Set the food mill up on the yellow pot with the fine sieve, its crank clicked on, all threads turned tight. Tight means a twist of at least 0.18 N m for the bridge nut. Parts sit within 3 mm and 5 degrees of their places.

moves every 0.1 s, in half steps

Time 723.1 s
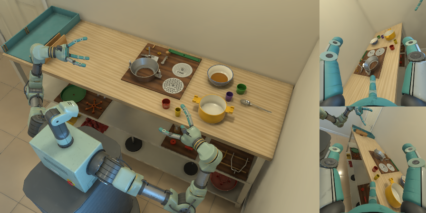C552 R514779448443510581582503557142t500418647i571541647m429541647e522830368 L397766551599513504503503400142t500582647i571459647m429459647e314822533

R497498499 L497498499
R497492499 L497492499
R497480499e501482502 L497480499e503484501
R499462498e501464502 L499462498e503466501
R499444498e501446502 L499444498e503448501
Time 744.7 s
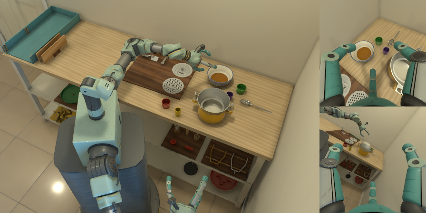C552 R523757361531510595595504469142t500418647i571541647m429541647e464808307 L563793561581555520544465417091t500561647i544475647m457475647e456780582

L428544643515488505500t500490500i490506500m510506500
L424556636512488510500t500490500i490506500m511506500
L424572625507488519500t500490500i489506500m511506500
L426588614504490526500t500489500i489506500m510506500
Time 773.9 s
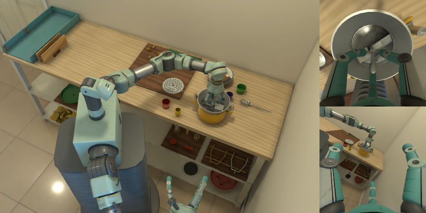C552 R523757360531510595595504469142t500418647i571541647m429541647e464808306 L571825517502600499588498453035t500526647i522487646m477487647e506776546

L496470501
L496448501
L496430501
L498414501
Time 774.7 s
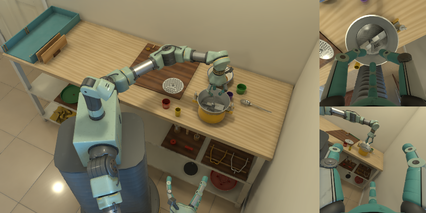C552 R523757360531510595595504469142t500418647i571541647m429541647e464808306 L571806517502600499588498453035t500526647i522487646m477487647e506763544

L497478503
hold
hold
hold
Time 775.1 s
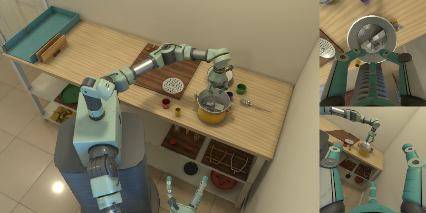C552 R523757360531510595595504469142t500418647i571541647m429541647e464808306 L571803517502600499588498453035t500526647i522487646m477487647e506761544

B500501499
B505507489
B513518471
B521528453
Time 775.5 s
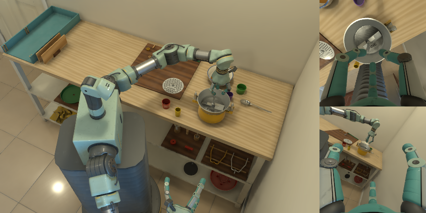C552 R521757358535510593593503464142t500418647i571541647m429541647e461807308 L577802513502600500586498449035t500526647i522487646m477487647e511761544

B525534444
B524533447
B519526458
B510514477
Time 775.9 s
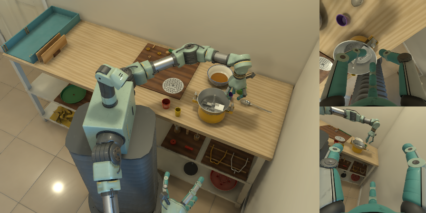C552 R520757362548511587588504452142t500418647i571541647m429541647e451807317 L596804507501600498578498438035t500526647i522487646m477487647e534761543

hold
hold
hold
hold
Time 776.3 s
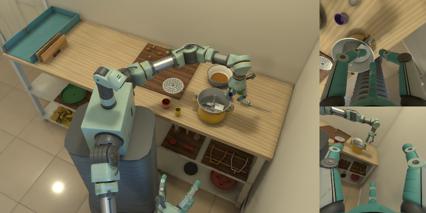C552 R517757358548510587587503452142t500418647i571541647m429541647e449808318 L594802504502600499578498438035t500526647i522487646m477487647e536761543

hold
hold
hold
hold
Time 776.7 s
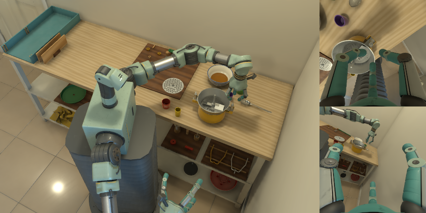C552 R519757360548510587587504452142t500418647i571541647m429541647e450807318 L595804505501600499578498438035t500526647i522487646m477487647e536761543

hold
hold
hold
hold
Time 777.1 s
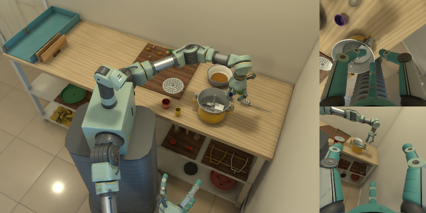C552 R518757359548510587587504452142t500418647i571541647m429541647e450808318 L595803505502600499578498438035t500526647i522487646m477487647e536761543

hold
L497506510498496490500t500507500i506497500m494497500
L498512516497492480500t500510500i509495500m491495500
L499518530492484462500t500509500
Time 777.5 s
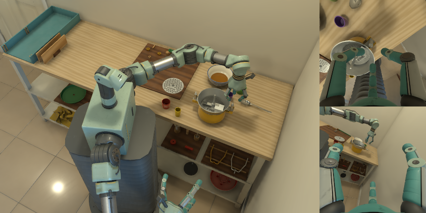C552 R519757359548510587587504452142t500418647i571541647m429541647e450807318 L595804506507600498579493440049t500533647i528484646m472484647e535762545

L501516542489478449500
L501508558485470433500
L500494568482462424500
L500474584476456419500
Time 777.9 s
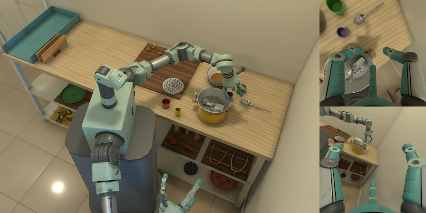C552 R518757360548510587587503452142t500418647i571541647m429541647e450808318 L597806514542591495580461454056t500536647i531482646m469482647e526774562

L498456597472452421500
L496442617468446427500
L493438638462440435500
L486446655458438447500
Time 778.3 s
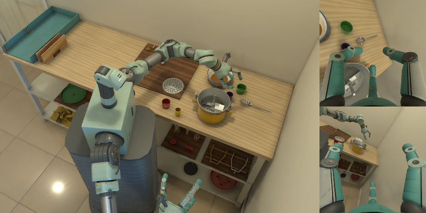C552 R518757360548510587587504452142t500418647i571541647m429541647e450808318 L597797533574567499566426487056t500536647i531482646m469482647e510783579

L482460665456436459500
L472478669455438472500
L464492670454438479500
L455502669455440483500
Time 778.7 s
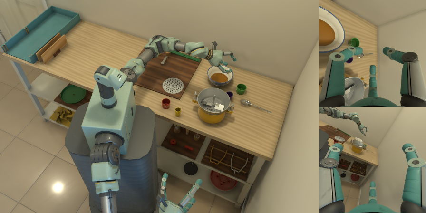C552 R518757360548510587587504452142t500418647i571541647m429541647e450807318 L594794559583555511551418526056t500536647i531482646m469482647e493784590

L446510666454440486500
L438514663456442485500
L430516657454442486500
L422520654454442486500
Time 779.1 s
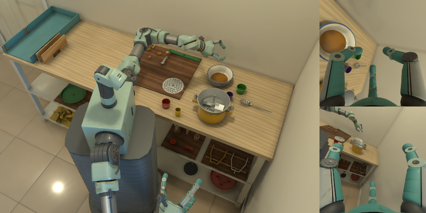C552 R518757360548510587587503452142t500418647i571541647m429541647e450807318 L584796585581553524531425559056t500536647i531482646m469482647e474775598

L413524649454440486500
L407530643452440486500
L400538637450440487500
L396550632449440490500
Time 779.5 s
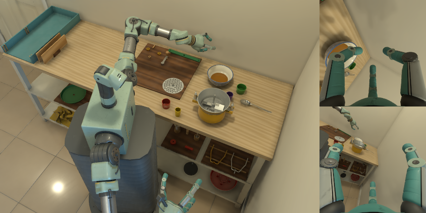C552 R518757360548510587587503452142t500418647i571541647m429541647e450807318 L570801608576555535503443582056t500536647i531482646m469482647e459759599

L395564624447438497500
L396582610445438506500
L401596600443438518500
L411602586442440533500
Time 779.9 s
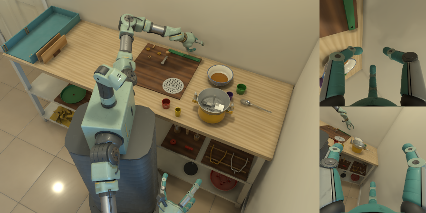C552 R518757360548510587587503452142t500418647i571541647m429541647e450807318 L554815626561569540475469592056t500536647i531482646m469482647e451754599

L420600576440444544500
L433584560442448554500
L445566547443454558500
L457544533451462557500
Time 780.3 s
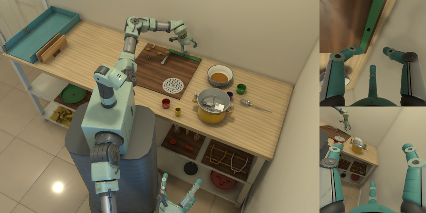C552 R519757360548510587587503452142t500418647i571541647m429541647e450807318 L543829636528592528456486589056t500536647i531482646m469482647e459759599

L461532528456468553500
L466524517463472544500e601616485
L470522511470476535500e597592478
L482512503481484524500
